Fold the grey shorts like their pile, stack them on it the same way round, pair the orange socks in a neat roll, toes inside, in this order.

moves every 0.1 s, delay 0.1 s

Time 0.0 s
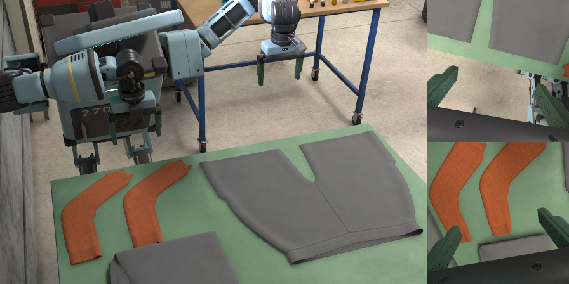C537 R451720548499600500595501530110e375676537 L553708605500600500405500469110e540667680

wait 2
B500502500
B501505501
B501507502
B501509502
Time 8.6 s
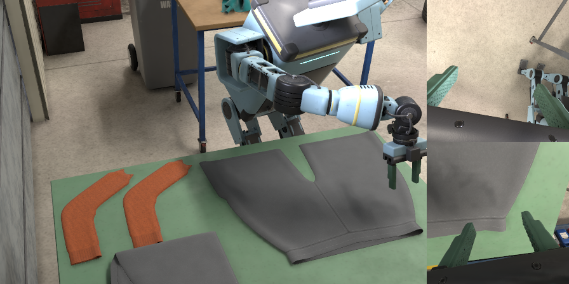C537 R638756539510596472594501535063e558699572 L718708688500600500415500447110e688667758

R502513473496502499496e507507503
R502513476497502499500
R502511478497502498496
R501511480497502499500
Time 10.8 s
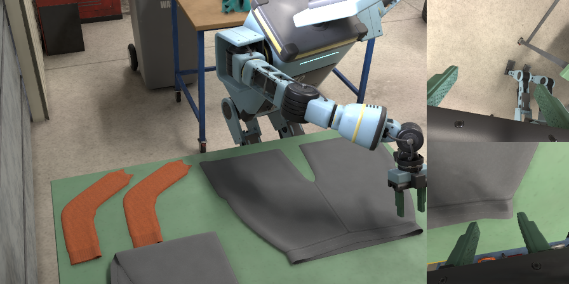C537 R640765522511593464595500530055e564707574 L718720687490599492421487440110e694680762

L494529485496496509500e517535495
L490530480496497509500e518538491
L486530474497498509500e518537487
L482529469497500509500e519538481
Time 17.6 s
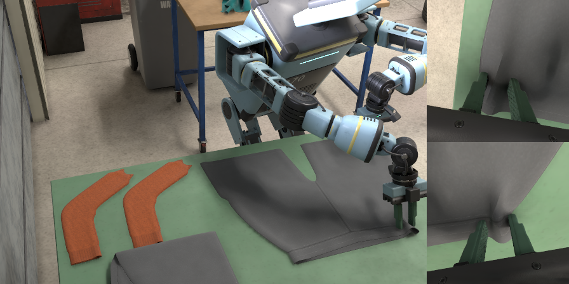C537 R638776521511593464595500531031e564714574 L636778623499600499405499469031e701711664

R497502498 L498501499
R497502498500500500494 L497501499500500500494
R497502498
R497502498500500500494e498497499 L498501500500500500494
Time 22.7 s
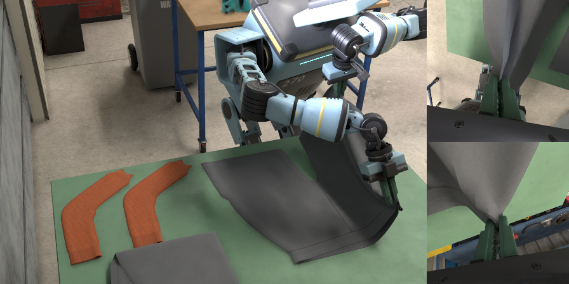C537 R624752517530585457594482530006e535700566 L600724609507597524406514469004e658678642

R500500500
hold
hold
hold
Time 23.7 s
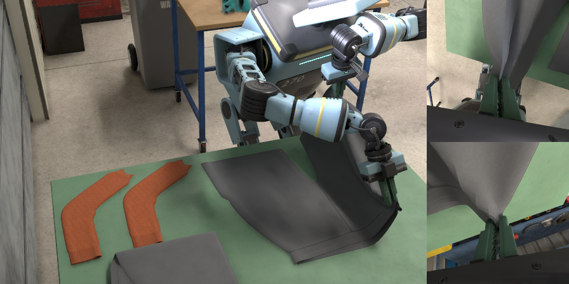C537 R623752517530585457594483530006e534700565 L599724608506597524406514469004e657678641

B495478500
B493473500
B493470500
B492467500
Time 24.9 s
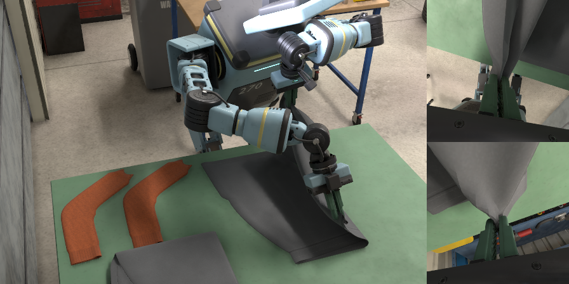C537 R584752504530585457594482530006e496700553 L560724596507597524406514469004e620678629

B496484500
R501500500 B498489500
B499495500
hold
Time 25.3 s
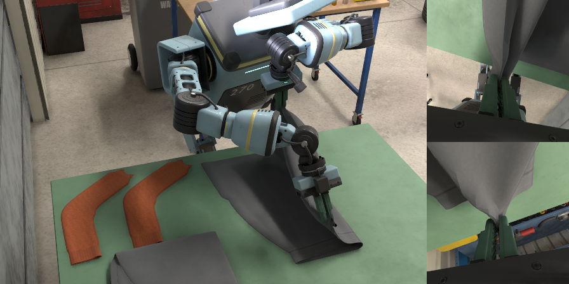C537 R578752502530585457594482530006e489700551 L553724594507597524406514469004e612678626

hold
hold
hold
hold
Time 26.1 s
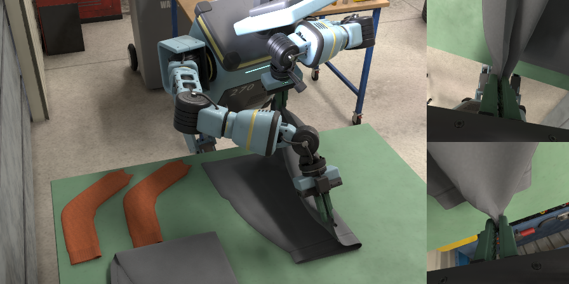C537 R578752502530585457594483530006e489700551 L554724594506597524406514469004e612678626

hold
hold
hold
hold
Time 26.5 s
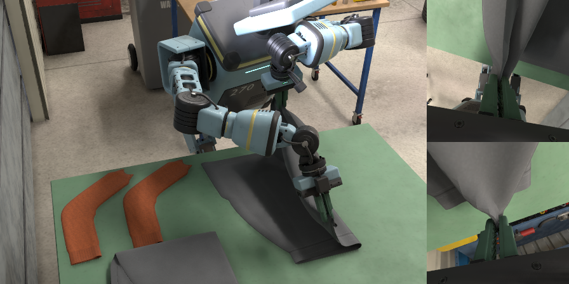C537 R578752502530585457594483530006e489700551 L554724594506597524406514469004e612678626

hold
hold
hold
hold
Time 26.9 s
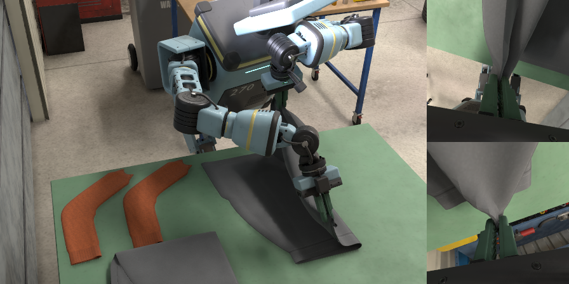C537 R578752502530585457594483530006e489700551 L554724594506597524406514469004e612678626

hold
hold
hold
hold
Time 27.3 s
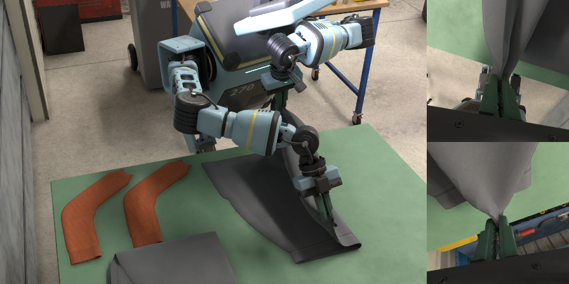C537 R578752502530585457594483530006e489700551 L554724594506597524406514469004e612678626

hold
R501500500
R502500501 L502500501 B500499500
R504500502 L504500502 B500498499
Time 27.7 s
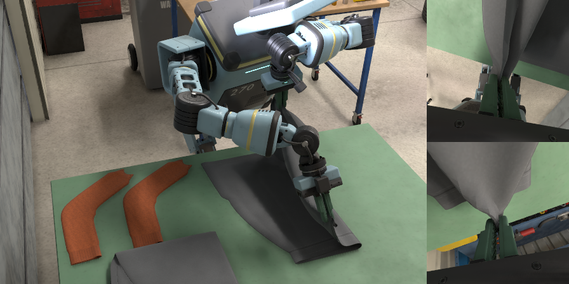C537 R578752502530585457594483530006e489700551 L554724594506597524406514469004e612678626

R506500502 L505500502 B499496498
R508500503 L506499503 B499494498
R510500504500499500500 L508499504500499500500 B499492498
R512500504 L510500504 B499491497
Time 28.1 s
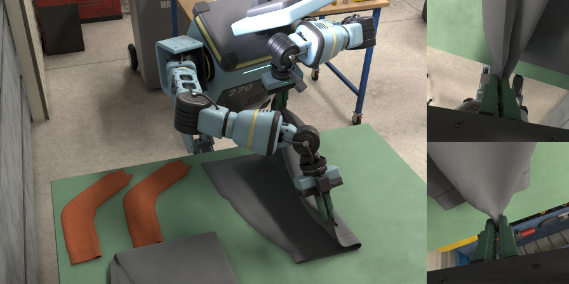C537 R579752503530585457594483530006e489701551 L554724594506597524406514469004e613678626

R514500505 L511500504 B499490496
R516499506500499500500 L512500505501499500500 B498489496
R516500506 L514500506 B498487496
R518500508500499499500 L515499507500499500500 B498486496
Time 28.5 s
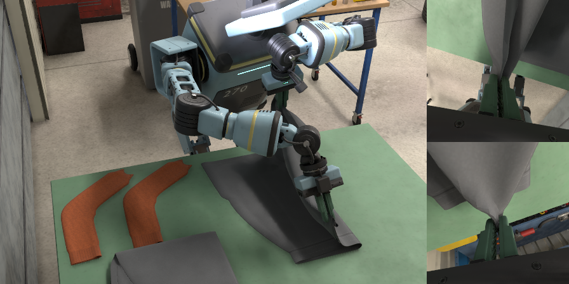C537 R579752502529585457594483530006e489701550 L554724594506597524406514469004e613678625

R519500507 L516499507 B498486495
R520500508500499500500e518497505 L517500507500499499500 B498486495
R522500509 L518500508 B498485495
R522500509499499500500 L518500508501499500500 B498484494
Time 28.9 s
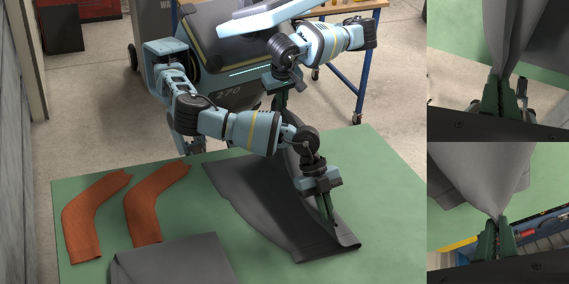C537 R579752503530585457594482530006e489701550 L554724594507597524406514469004e614679625

R521501508500498500500 L518500508501498500500e517499511 B498484494
R521500508 L518499508e517498512 B498484494
R522500509 L518499508500499500500e516500511 B498484495
R522500509499499500500 L518500508e516501511 B498484495
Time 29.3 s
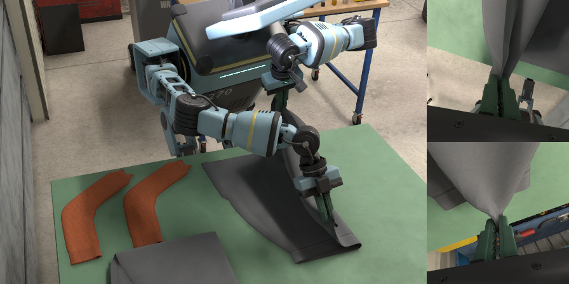C537 R578752502530585457594482530006e489702550 L554724594507597524406514469004e613678625

R521500508 L517500507500499500500 B498484495
R520499507500499500500 L516500507 B498485495
R518500507500499500500 L516500507501499500500 B498486495
R518500507 L516499507 B498487495
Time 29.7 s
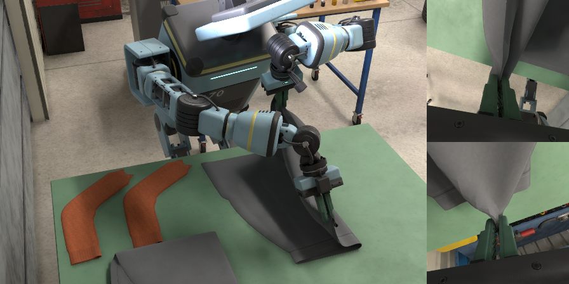C537 R579752502530585457594483530006e490703552 L554724594506597524406514469004e613679626

R517501507500499499500 L514500506500499500500 B498488496
R515500506 L512500505 B498489496
R513500505500499500500 L511499505500499500500 B499490497
R511500505 L509499504 B499492497
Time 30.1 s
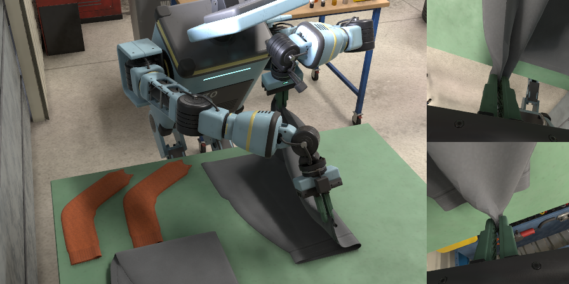C537 R578752502530585457594482530006e490704554 L554724594506597524406514469004e612680626

R510500504 L508500503 B499493498
R508500502 L506500503 B499494498
R505500502 L504500502 B500496499
R503500501 L502500501 B500498499
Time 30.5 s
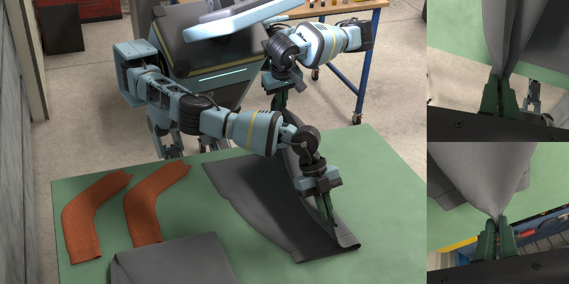C537 R578752502530585457594482530006e491705556 L554724594506597524406514469004e612681627

L502500501
hold
hold
hold
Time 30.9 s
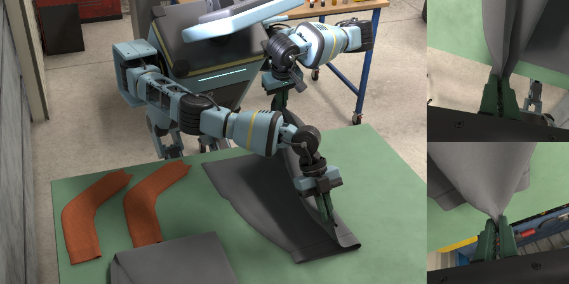C537 R579752503530585457594482530006e491705556 L554724594506597524406514469004e612681627

R500500500
hold
hold
hold
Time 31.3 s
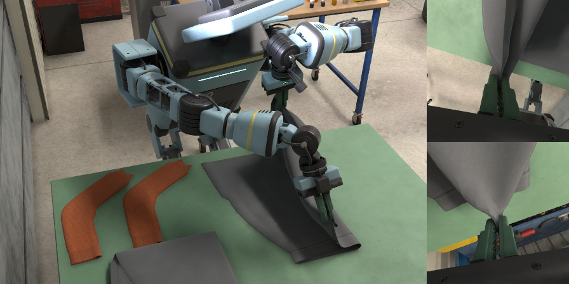C537 R579752503530585457594482530006e491705556 L554724594506597524406514469004e612681627

hold
hold
hold
hold
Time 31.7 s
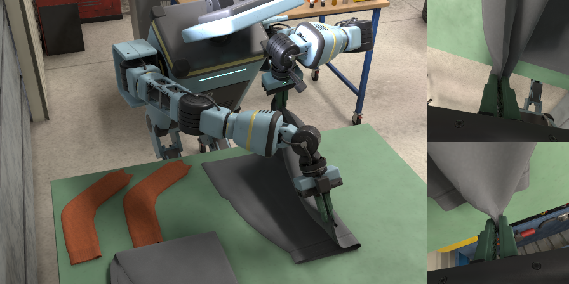C537 R579752503530585457594482530006e491705556 L554724594506597524406514469004e612681627

hold
hold
hold
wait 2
Le501509496
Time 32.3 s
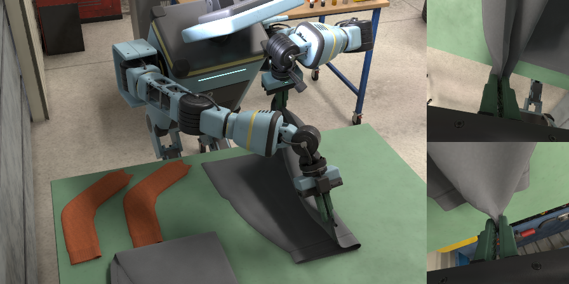C537 R579752503530585457594482530006e491705556 L554724594506597524406514469004e612681627

Le501515493
Le501516493
R499501499500500499500 L495501499500500499500
R497501499501500498500 L488503497500500498500
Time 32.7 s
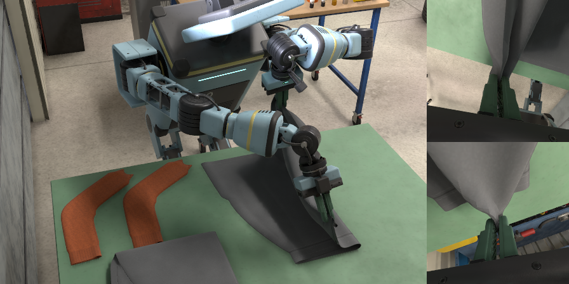C537 R579752503530585457594482530006e491705556 L554724594506597524406514469004e612686625

R496502499501500497500 L483505496500500497500
R496503498501500497500 L483506496
R496503498501500497500 L484507497499500498500
R497503499501500497500 L485508497499500497500
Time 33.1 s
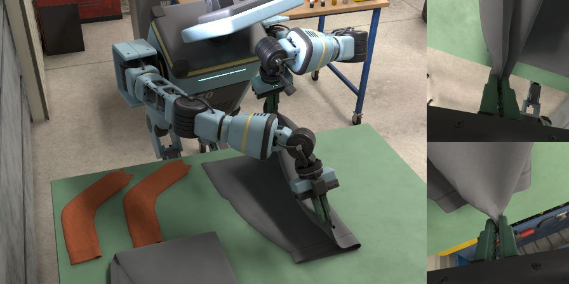C537 R577753502533585459593478530006e488706554 L547726592510597523406517469004e607686620

R496504499502500497500 L484509496499501497500
R496504499502500497500 L484509496500501498500
R496504498501500497500 L484510497500500497500
R496504499501499497500 L484511497499500497500
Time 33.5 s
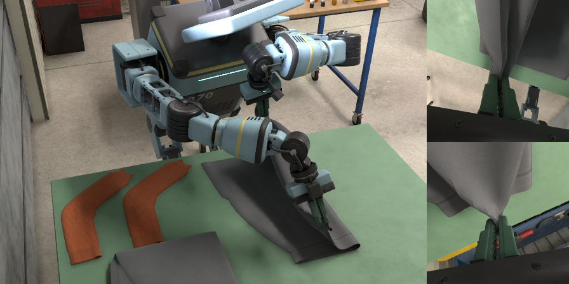C537 R575755502537584461592473529006e482707551 L539731591515596523407521470004e599686614

R495505498502500496500 L484512497499501497500
R496505498502500496500 L484513497499501497500
R496507498502500496500 L483514496499500497500
R495507499502500496500 L483516496499500497500
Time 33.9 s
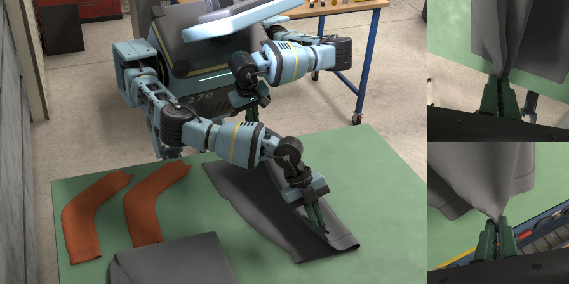C537 R573757501542583463590468529006e479709549 L533736589519596521408525470004e594687610

R495507499502499496500 L483518497499501497500
R495507499502499496500 L483519497499501497500
R495508498502500496500 L484520497499500497500
R496508498502500496500 L485520497499500497500
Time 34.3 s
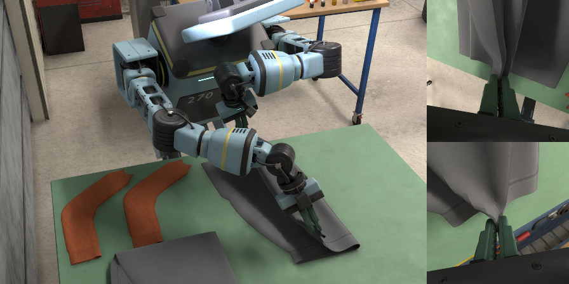C537 R571761501547582466588461528006e474712547 L525744588524595520409529471004e585690605

R496508499502500497500 L486519497499501497500
R496508499502500497500 L487519497499501497500
R497506498501499496500 L488518498
R498506499501499497500 L489517498500500498500
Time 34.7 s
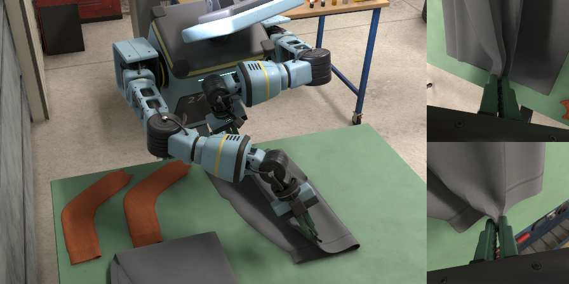C537 R569764500551580469586456527006e470715545 L519752587528594518410533471004e577693602

R498507499502500497500 L490516499500500498500
R497506499502500497500 L491516499499501498500
R497506499501500498500 L491516498499501498500
R498506499501499498500 L491516499500500498500
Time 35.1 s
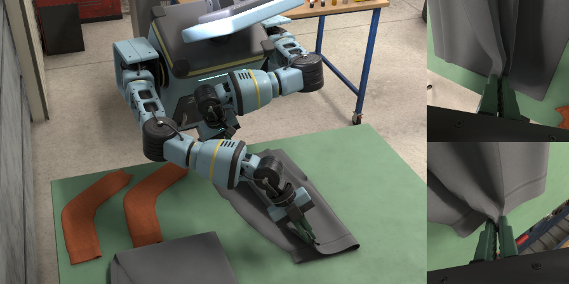C537 R568767500555579471584452527006e467717544 L515760586531593517411535471004e572697599

R498506499502499497500 L492516499500500498500e491520496
R498505498502500497500 L493516499500500498500e493527496
R499505499501500498500 L493516500e493525497
R499505499501500498500 L494515500500500498500e492524498
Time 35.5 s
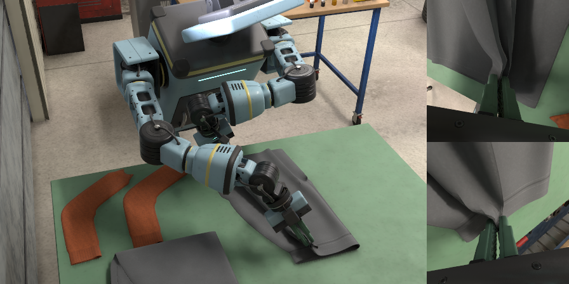C537 R567770499558577474581448526006e465720544 L511768585534592517412538471004e566708597

L497510501e495518499
R500502499 L498504501
hold
R501500500
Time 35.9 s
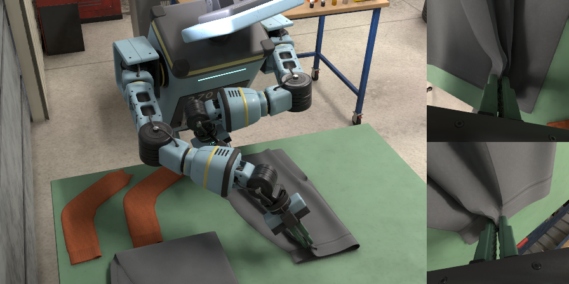C537 R567771499559577475581447526006e464721544 L510771585536592517413539471004e565712597

hold
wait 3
R502496500 L505490502501500501500e507488501
R503493500499500501500 L510481503500500502500e512476502
R505491501499500502500e507490501 L513478504500500502500e515470504
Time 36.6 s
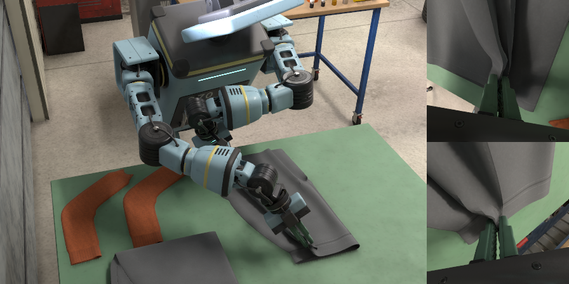C537 R567770499558577474581447526006e464721544 L512768585535592517412539471004e566710597

R505492501499500502500 L514479505501500502500e514471505
R505491501498501502500e504495502 L514479504e515470507
R504493501498501502500e506494502 L514480504501500502500e513471510
R505492502499500502490 L514480504e515472510
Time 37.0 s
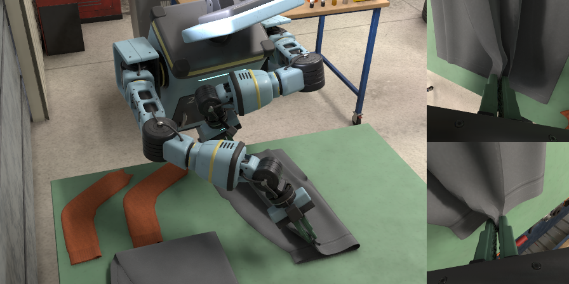C537 R569766500556578473583451527006e467718544 L518759587533593517411536472004e572697600

R505492501499500502500 L516480504500499502500e515474511
R506493502499501503500 L518480505501499502500e520480512
R507491502498501503500 L519478506501499503500e522486512
R508491503498500503500 L522477506501499503500e525490513
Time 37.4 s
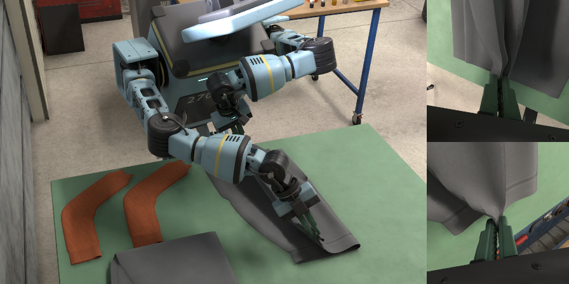C537 R572762501553580471585454527005e470715545 L525750589529594517410533471004e580686605

R509490502497501503500 L525477507502500503500e527491515
R510490503497501503500 L526477507502500503500
R509491503498501503500 L526477507502499503500
R509490503498501503500 L525478507502499503500
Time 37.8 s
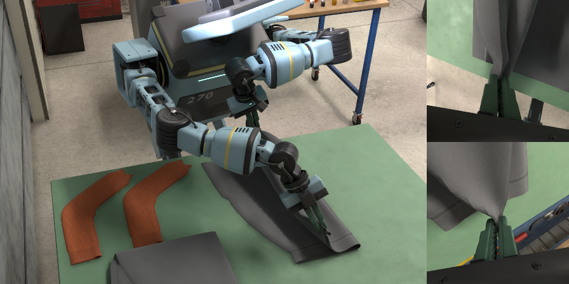C537 R576759502549581467587459528005e476711547 L536740592524595519409529471004e592682611

R509491503497500503500 L524480507502499503500e525502515
R508493503497500503500 L521482506501499503500
R507494502498501503500 L518486505501500502500
R504496501 L513490504501500501500
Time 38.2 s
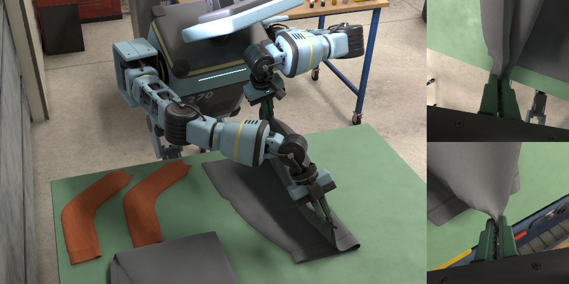C537 R579755503545582464589464529005e482709550 L546731595519596521408525470004e603681619

R502497501499500501500 L507494502
L500499500
R499501499500500499500 L495503499
R497504499501500498500 L490508497500500498500
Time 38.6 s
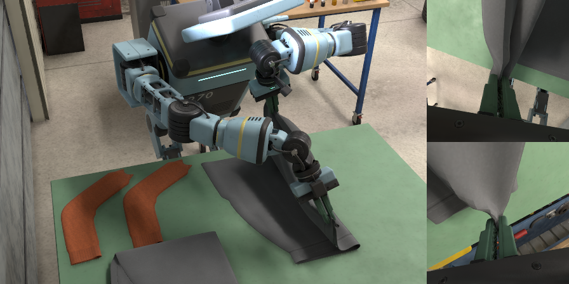C537 R580754503544582463589466529005e484708552 L548729595518596522408524470004e606681621

R496505498502500498500 L486512496
R495506497502500498500 L482515496500500498500
R495506498502499497500 L481517496499500497500
R495507499502499497500 L480518495499501496500
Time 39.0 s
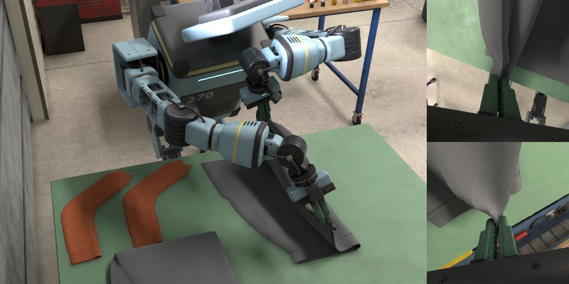C537 R578756503546582465588462528005e481709550 L542735594522595522409527470004e601682616

R494507498502500497500 L480519495499501497500
R495507498502500497500 L482519496499500497500
R495507498501500497500 L484518497499500497500
R496507499501499498500 L486517497500501498500
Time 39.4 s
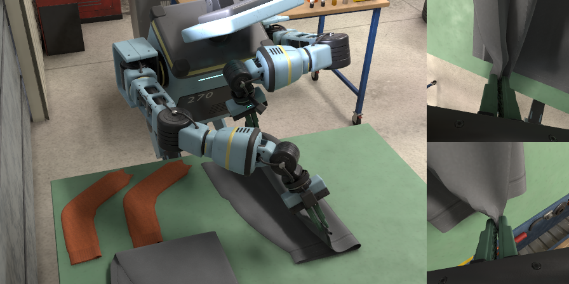C537 R576759502550580468586457527005e477712548 L534743592527594520410532471004e591685610

R496507499501499498500 L487517497500501498500
R497507499502500497500 L488517497499500498500
R497507499 L489517498499500497500e485504493
R497507498501500498500 L490518498500501497500e484505493
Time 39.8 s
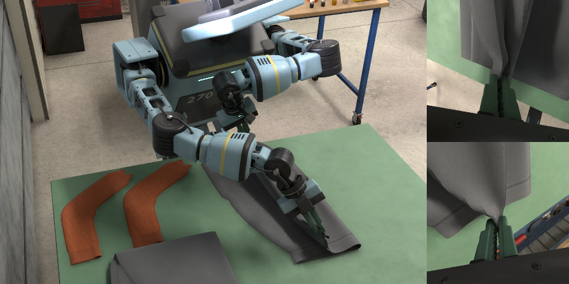C537 R574762502553579470584453527005e473715546 L528751591530593519411535471004e584688605

R497507499501499498500 L490518498500501498500
R497508499502499498500 L490518498500500498500
R498507499501500498500 L490519498500500498500
R497508499501500498500e496503498 L491520498499501498500
